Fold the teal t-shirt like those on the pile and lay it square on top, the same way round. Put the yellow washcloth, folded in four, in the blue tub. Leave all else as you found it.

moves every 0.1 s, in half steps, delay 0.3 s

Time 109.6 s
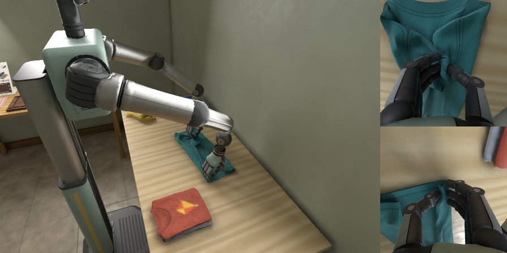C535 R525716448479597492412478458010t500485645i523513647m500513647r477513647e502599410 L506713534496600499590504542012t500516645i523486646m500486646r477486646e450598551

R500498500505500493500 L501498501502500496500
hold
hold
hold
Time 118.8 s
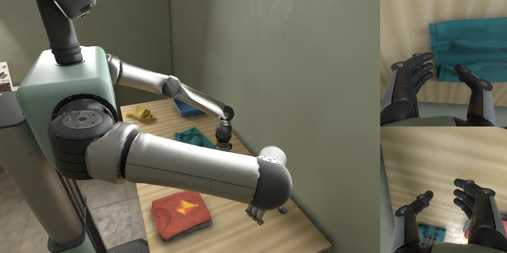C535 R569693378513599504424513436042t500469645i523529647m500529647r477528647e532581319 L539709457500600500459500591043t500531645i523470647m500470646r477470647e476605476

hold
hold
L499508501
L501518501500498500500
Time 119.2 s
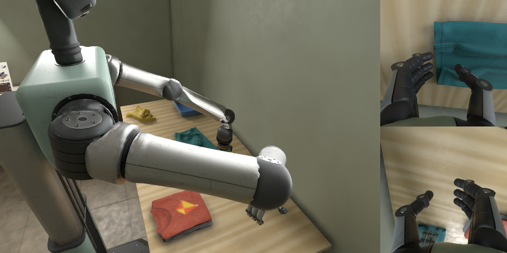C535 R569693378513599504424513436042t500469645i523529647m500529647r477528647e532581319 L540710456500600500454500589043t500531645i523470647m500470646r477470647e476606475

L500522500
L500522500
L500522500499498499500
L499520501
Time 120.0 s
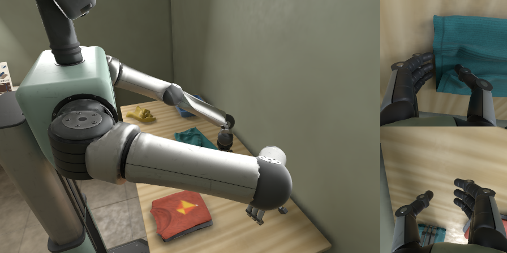C535 R569693378513599504424513436042t500469645i523529647m500529647r477528647e532581319 L541719456500600500453500588043t500531645i523470647m500470646r477470647e478609467

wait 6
L494500500
L494502500
L494504500
L497504500
L496504501
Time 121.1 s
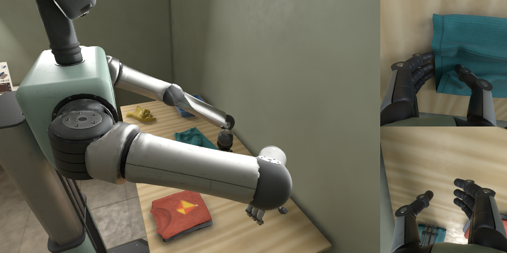C535 R569693378513599504424513436042t500469645i523529647m500529647r477528647e532581319 L541719456500600500453500588043t500531645i523470647m500470646r477470647e478609467

L494504500
hold
Lt500501500
hold
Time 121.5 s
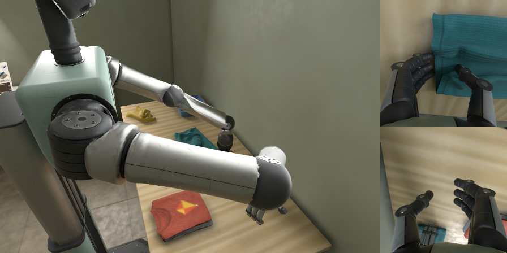C535 R569693378513599504424513436042t500469645i523529647m500529647r477528647e532581319 L541719456500600500453500588043t500531645i523470647m500470646r477470647e478609466

hold
Lt500499500r500501500
Lt500494499i500503499m500503499r500503499
Lt500489498i500505499m500505499r500506499
Lt500487497i500507499m500507499r500507499
Lt500488497i500506499m500506499r500506499
Lt500490498i500506499m500506499r500505499
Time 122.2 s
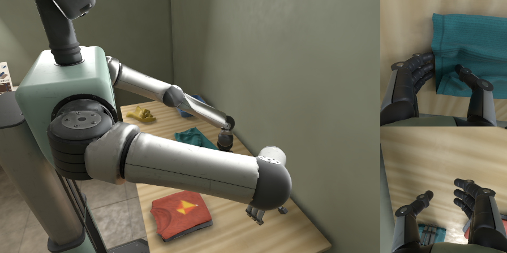C535 R569693378513599504424513436042t500469645i523529647m500529647r477528647e532581319 L541719456500600500453500588041t500530644i523472646m500471646r477472646e478609465

L496502501t500495500i500504500m500504500
L496502501t500499501r500502500
Lt500502502i500501501m500501501r500501501
Lt500503502
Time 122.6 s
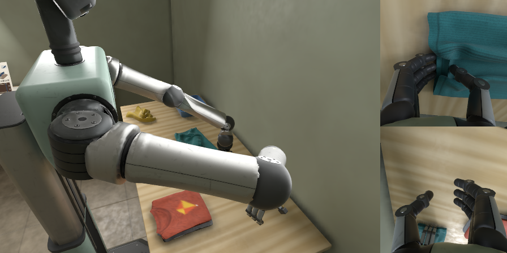C535 R569693378513599504424513436042t500469645i523529647m500529647r477528647e532581319 L541720456500600500453500588022t500518642i523478645m500478645r477479645e478610465

L494504503i500500501m500500501r500500501
Lt500504502i500499501m500498501r500499501
Lt500505502m500499501
L494504503t500506503m500498501
Lt500504502
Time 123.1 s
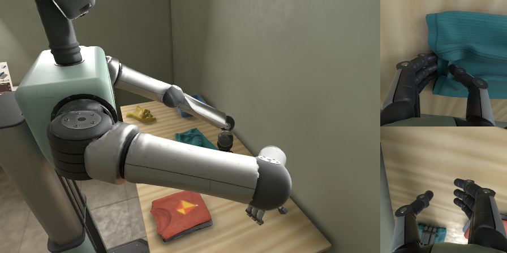C535 R569693378513599504424513436042t500469645i523529647m500529647r477528647e532581319 L541720456500600500453500588022t500520643i523479646m500479646r477479647e478609465

Lt500499501i500501500m500502500r500502500
L493502504t500493498i500504499m500505499r500505499
Lt500490497i500506498m500507498r500507498
Lt500490497i500506498r500506498
L494502500i500505499m500505499r500505499
Lt500495499i500504500
L494502500m500503500r500503500
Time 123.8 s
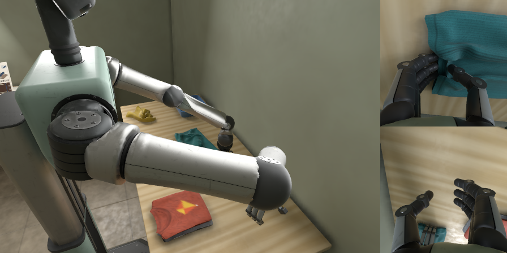C535 R569693378513599504424513436042t500469645i523529647m500529647r477528647e532581319 L541720457500600500453500588012t500514642i523483645m500484645r477484645e478610466

Lt500498500
Lt500501502i500500501m500501501r500501501
L493504501t500503502m500500501r500499501
Lt500503502i500499501
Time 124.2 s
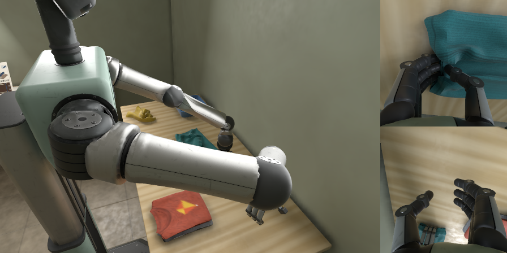C535 R569693378513599504424513436042t500469645i523529647m500529647r477528647e532581319 L541720456500600500453500588005t500510641i523487645m500487645r477488645e478610465

L493504501t500501501i500500501m500501500r500500501
Lt500502502m500500501
Lt500499500i500501500m500502500r500502500
Lt500494498i500504499m500505499r500504499
L493502501t500493497r500505498
Li500504499
L493504501t500494498i500503499m500505499
hold
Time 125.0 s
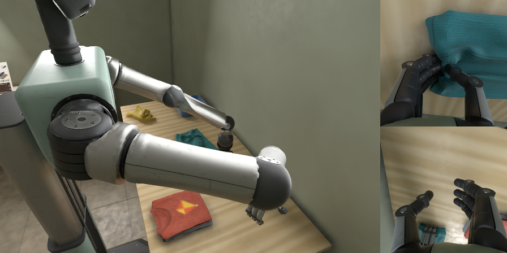C535 R569693378513599504424513436042t500469645i523529647m500529647r477528647e532581319 L541720456500600500453501588003t500509642i523489645m500488646r477490646e478610465

hold
Lt500494498i500502500r500502500
Li500502500
Lm500506499
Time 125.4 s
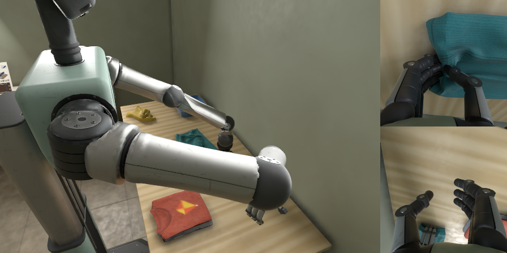C535 R569693378513599504424513436042t500469645i523529647m500529647r477528647e532581319 L541720456500600500453501588001t500508642i523492645m500489646r477492645e478610465

Li500502499r500502499
Lt500494497
Lt500493497i500502499r500502499
Lm500506498
hold
L493500504
L491490505501500501500
L490478507504500502500
L490462510507502502500
L487450512508502503500
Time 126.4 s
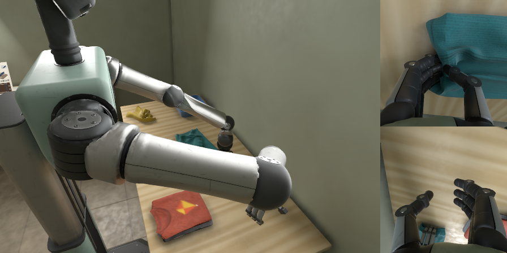C535 R569693378513599504424513436042t500469645i523529647m500529647r477528647e532581319 L541719457500600500453500588001t500507642i523493644m500489646r477494644e478609466

L485448516506500503500r500501500
L487452518
L485452522501500501500
L484452523501500501500i500502500r500501500
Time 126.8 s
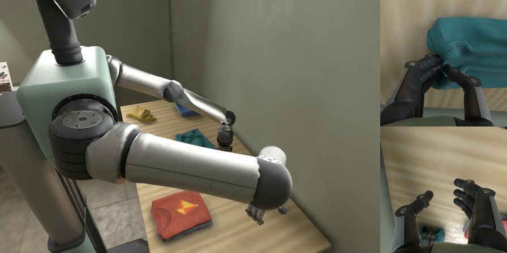C535 R569693378513599504424513436042t500469645i523529647m500529647r477528647e532581319 L539710459498600505454495588001t500507642i523493644m500488646r477494644e477606474

L483452526503500500500
L482454528m500507498
L482458528501500501500e496470528
L482460530e500462527
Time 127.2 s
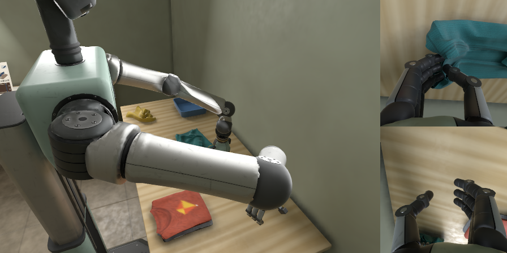C535 R569693378513599504424513436042t500469645i523529647m500529647r477528647e532581319 L536700465498600507454493588001t500507642i523494644m500488646r477495644e474602483

L483464532501500501500r500501500e498462527
L480470532e495466527
L479472536497500500500e485468533
L476472539494500500500t500493498e477470537
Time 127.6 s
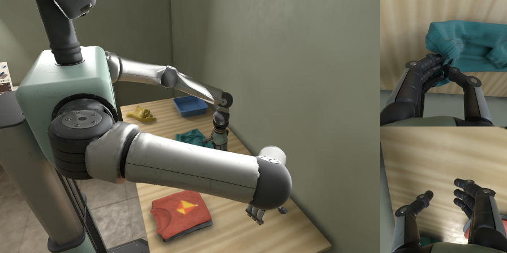C535 R569693378513599504424513436042t500469645i523529647m500529647r477528647e532581319 L533692471497600508454492588001t500507642i523494645m500488646r477495644e472595491

L474474540493500498500e473476539
L476476542493500498500m500508498
L474478546493500498500t500493497i500502500r500501500
L474480546492500497500m500510497
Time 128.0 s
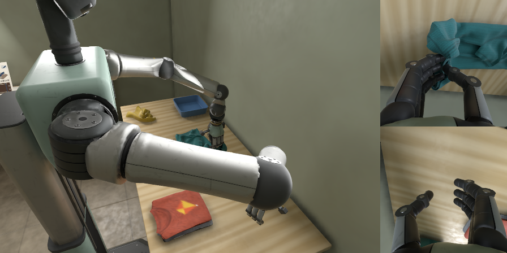C535 R569693378513599504424513436042t500469645i523529647m500529647r477528647e532581319 L529686479498600505454495589001t500506643i523494645m500488647r477496644e466588500

L474482546492500497500
L474486546493500498500t500492497i500503499r500501500
L474490546494500497500r500501500
L474494546494500497500t500492496
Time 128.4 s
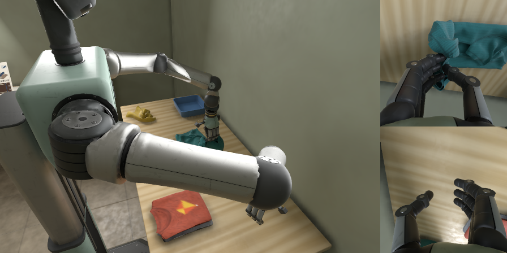C535 R569693379513599504424513436042t500469645i523529647m500529647r477528647e532581319 L524682489500600499454501589000t500506643i523495645m500488647r477497644e457586509

L473498544493500498500t500492496m500511496r500501500
L473502544492500497500r500501500
L473506544492500497500
L473510547492500497500
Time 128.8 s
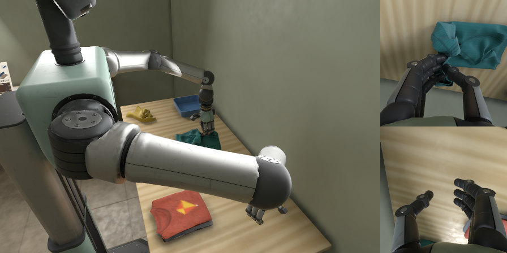C535 R569693379513599504424513436042t500469645i523529647m500529647r477528647e532581319 L519681499502600494454506588000t500506643i523496645m500487648r477498644e449585514

L474512546492500497500
L474514543492500497500
L474514543492500497500
L474516543492500497500
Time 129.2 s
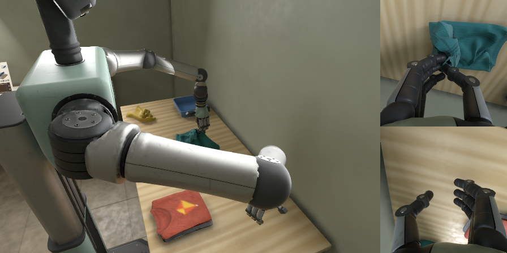C535 R569693379513599504424513436042t500469645i523529647m500529647r477528647e532581319 L513683509504599487454513588000t500506643i523496645m500487648r477498644e442585518

L476518539493500495500
L476520539493500495500
L477522537493500498500
L479526536493500498500
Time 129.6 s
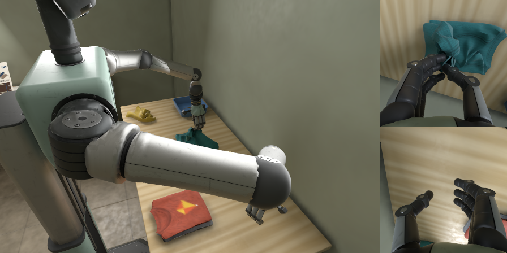C535 R569693379513599504424513436042t500469645i523529647m500529647r477528647e532581319 L509687518507598481454520587000t500506643i523496645m500487648r477498644e437586520

L479530533492500497500
L479534530493500495500t500492496
L479536530494500497500
L479536530493500498500
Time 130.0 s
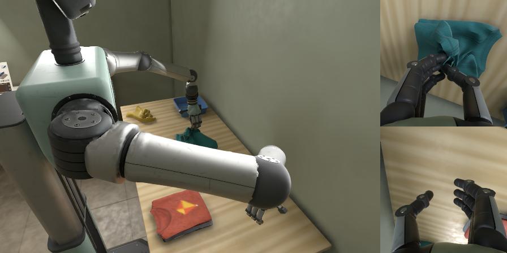C535 R569693379513599504424513436042t500469645i523529647m500529647r477528647e532581319 L504693527509596475455526585000t500505643i523496645m500487648r477498644e437589519

L480536529493500498500
L481536526494500497500e549530465
L482534522494500497500e557536456
L485528519494500497500e557540450
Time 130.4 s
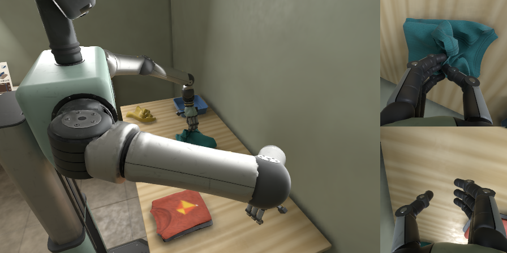C535 R569693379513599504424513436042t500469645i523529647m500529647r477528647e532581319 L500702534511595470455532584000t500505643i523496645m500487648r477498644e442594515

L490520512
L493510507499500499500
L493504501
hold
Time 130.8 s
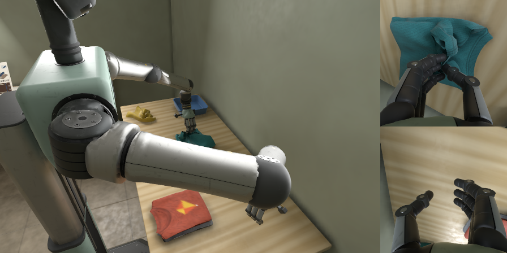C535 R569693379513599504424513436042t500469645i523529647m500529647r477528647e532581319 L498709539512593466456536582000t500505643i523496645m500487648r477498644e451601507

hold
hold
hold
L497496494
L498496491
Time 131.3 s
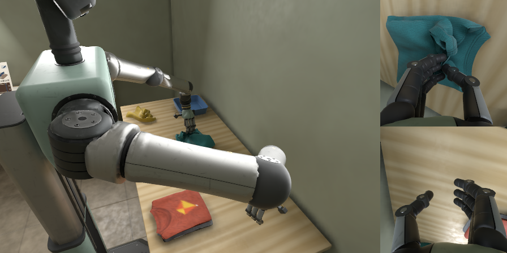C535 R569693379513599504424513436042t500469645i523529647m500529647r477528647e532581319 L498710539513593465456537582000t500505643i523496645m500487648r477498644e452603505

Le506504492
L496496493
hold
hold
hold
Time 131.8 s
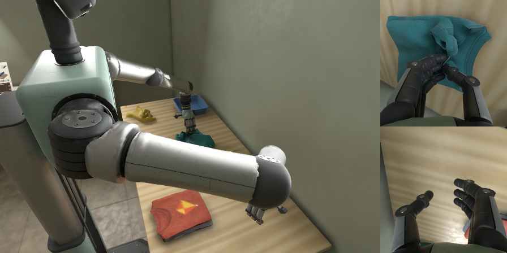C535 R569693379513599504424513436042t500469645i523529647m500529647r477528647e532581319 L498710539513593465456537582000t500505643i523496645m500487648r477498644e452603505

L496496498504500502500i500502499
L494496500508500503500t500495498i500501500m500509497r500498501
L493498498511500503500t500503500i500495501m500504498r500493501
L493498498511500503500t500505502i500495502m500503499r500492502e487492515
L493496498510500505500t500510502i500491502m500499499r500490502
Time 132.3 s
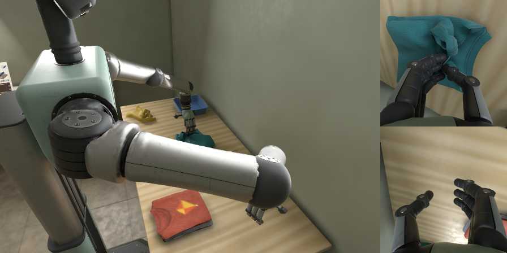C535 R569693379513599504424513436042t500469645i523529647m500529647r477528647e532581319 L498710539512594467456535583000t500505643i523496645m500487648r477498644e452603505

L493496498510500505500t500507501i500496501m500501499r500496501
L494496500511500503500t500507501i500495501m500497500r500495501
L494496500510500502500t500502500i500499500m500499500r500498500
L494498500508500503500t500504500i500496500m500496500r500495500
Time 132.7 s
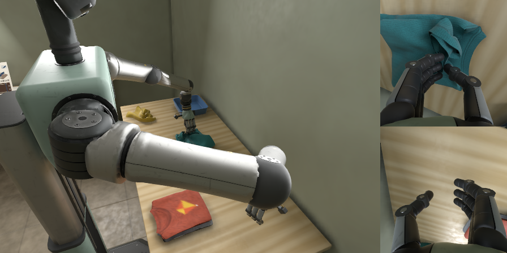C535 R569693379513599504424513436042t500469645i523529647m500529647r477528647e532581319 L497710540509596474455527585005t500512645i523489647m500488647r477490646e448601509

L496498498510500505500t500501500i500499500m500499500r500498500
L496498498511500503500t500504500i500495500m500496500r500496500
L494498500510500502500t500506500i500493500m500493500r500493500
L496498498507500502500t500507500i500492500m500492500r500493500
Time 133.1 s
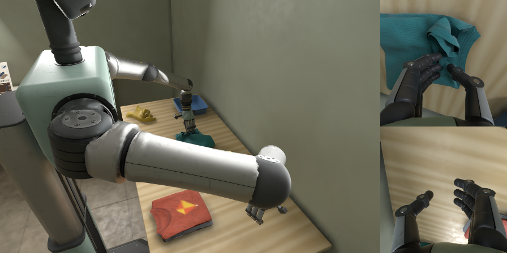C535 R569693379513599504424513436042t500469645i523529647m500529647r477528647e532581319 L496710541506598481454520587012t500516645i523486647m500486647r477486646e444599512

hold
L497496497r500497500
hold
hold
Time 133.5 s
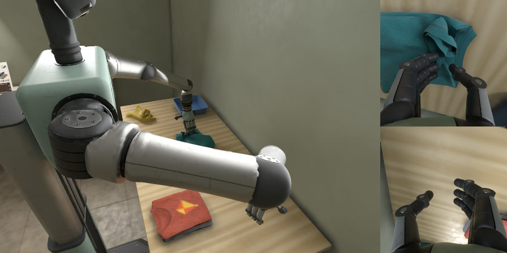C535 R569693379513599504424513436042t500469645i523529647m500529647r477528647e532581319 L496711542505599487454514588024t500522645i523479647m500479647r477479646e441598514

L494498503504500502500t500501500
L490500510511500503500t500502500i500499500m500499500r500499500
L485502516520500506500
L481504523524498508500m500499500r500499500
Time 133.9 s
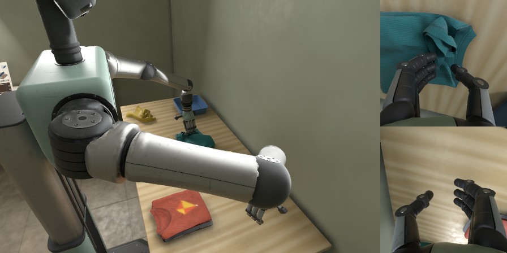C535 R569693379513599504424513436042t500469645i523529647m500529647r477528647e532581319 L496711542504599488454512588028t500524645i523477647m500477647r477478647e441598514

L479504530524498508500
L477504535521500508500
L477502537517500506500
L476500536514500506500
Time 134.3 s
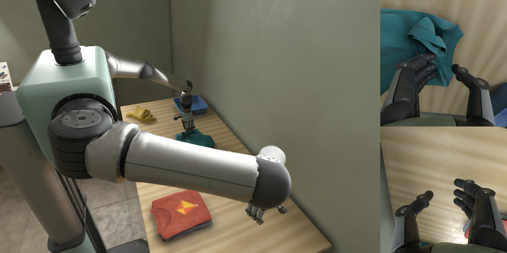C535 R569693379513599504424513436042t500469645i523529647m500529647r477528647e532581319 L492712548499600504453496588031t500525645i523477647m500477647r477477647e439598515

L482496525510500505500
L493488510506500500500
L496470501
L496456496500500500500
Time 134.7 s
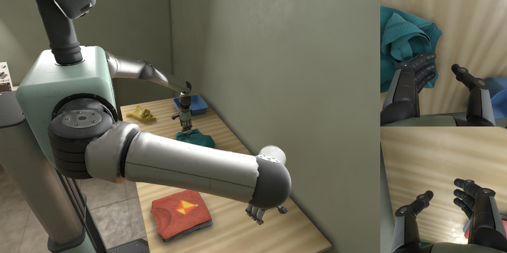C535 R569693379513599504424513436042t500469645i523529647m500529647r477528647e532581319 L488713556494599514454485587031t500525645i523477647m500476647r477476647e439598515

L495446494497500500500
L495442494
L493452493497500500500
L496460490496500498500
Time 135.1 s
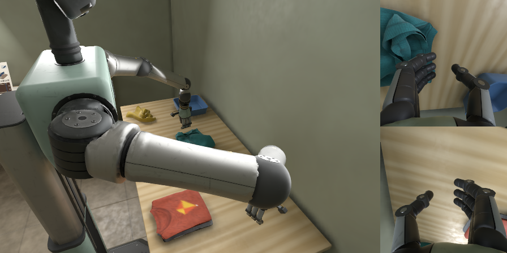C535 R569693379513599504424513436042t500469645i523529647m500529647r477528647e532581319 L487705556495599514454485587031t500525645i523476647m500476647r477476647e434593519

L499468484496500498500
L499472479496500498500
L504474469496500498500
L507476463496500498500
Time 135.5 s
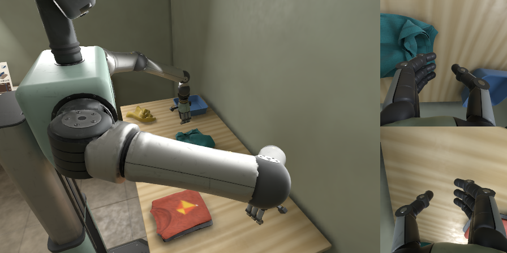C535 R569693379513599504424513436042t500469645i523529647m500529647r477528647e532581319 L487696554496599512454488588031t500525645i523477647m500476647r477476647e430588522

L510480455496500498500
L510482452496500498500
L512484451
L513488452497500500500
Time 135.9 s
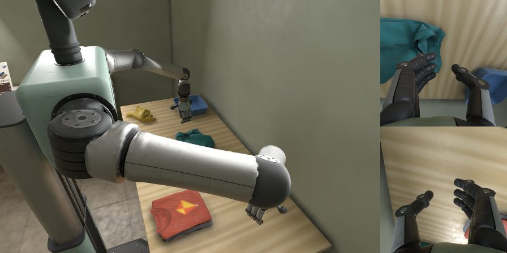C535 R569693379513599504424513436042t500469645i523529647m500529647r477528647e532581319 L488692547497600509454491588031t500525645i523477647m500476647r477476647e427586523

L510494461497500500500
L505496470
L501498483499500499500
hold
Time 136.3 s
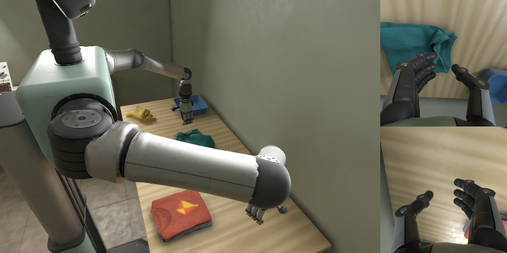C535 R569693379513599504424513436042t500469645i523529647m500529647r477528647e532581319 L491689538497600507454493588031t500525645i523476647m500476647r477476647e427586523

L499498499
hold
hold
hold
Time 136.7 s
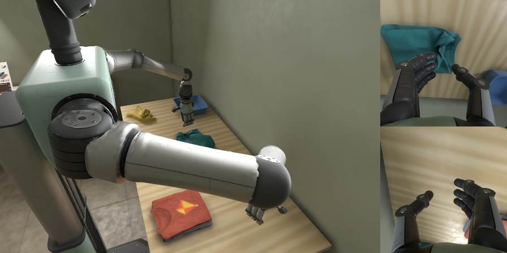C535 R569693379513599504424513436042t500469645i523529647m500529647r477528647e532581319 L491690536498600506454493588031t500525645i523476647m500476647r477476647e427586523

hold
L501498499
hold
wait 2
L496506484501500501500
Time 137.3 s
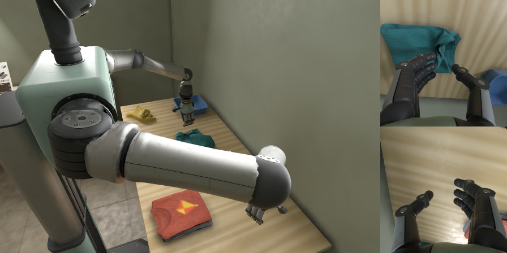C535 R569693379513599504424513436042t500469645i523529647m500529647r477528647e532581319 L492690536498600506454494588031t500525645i523477647m500476647r477476647e427587523

L494516470506500503500
L490528460508500503500
L490538457511500503500
L489546464511500503500e525520488
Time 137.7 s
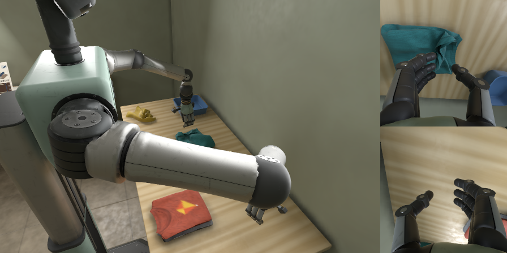C535 R569693379513599504424513436042t500469645i523529647m500529647r477528647e532581319 L491692534497600508454491588031t500525645i523477647m500476647r477476647e428588522

L491548478510500505500
L490554493
L487558504
L482542519
